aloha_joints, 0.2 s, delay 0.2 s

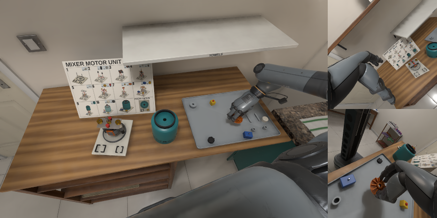R joints 16 88 -45 81 132 -72 -114, 380 -504 975, 0 -1 -100, -7 100 -1, 35, tips 16 19 123, 26 70 124, 6 71 125, -13 42 57. L joints 16 88 43 125 109 -104 25, 391 327 1485, 0 1 -100, -94 34 0, 96, tips 17 13 122, 29 -106 123, 6 -107 125, -18 -107 121. Torso joints 845. Base. Head -20 54. Camera 119 -26 1590, 56 -20 -80, -34 -94 0
[0.285, 1.530, 0.743, 2.178, 1.903, -1.810, 0.443, 1.00, 0.017, 0.013, 0.122, 0.029, -0.106, 0.123, 0.006, -0.107, 0.125, -0.018, -0.107, 0.121, 0.287, 1.530, -0.778, 1.414, 2.296, -1.253, -1.990, 0.36, 0.016, 0.019, 0.123, 0.026, 0.070, 0.124, 0.006, 0.071, 0.125, -0.013, 0.042, 0.057, 0.845, 0.000, 0.000, 0.000, -0.343, 0.935]

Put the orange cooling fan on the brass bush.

[0.287, 1.532, 0.742, 2.176, 1.905, -1.810, 0.443, 1.00, 0.017, 0.013, 0.122, 0.029, -0.106, 0.123, 0.006, -0.107, 0.125, -0.018, -0.107, 0.121, 0.370, 1.640, -0.795, 1.714, 2.317, -1.141, -1.748, 0.21, 0.023, 0.067, 0.102, 0.024, 0.048, 0.117, 0.006, 0.045, 0.114, -0.013, 0.042, 0.057, 0.844, 0.000, 0.000, 0.000, -0.343, 0.935]
